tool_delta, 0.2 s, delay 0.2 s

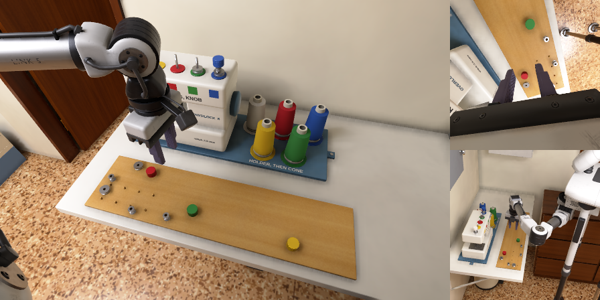R -129 402 344, 0 100 0, -42 0 -91, 36. Base. Camera 588, -1 76 65, 100 1 0

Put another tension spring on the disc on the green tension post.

R504527539500500470500 B500500500
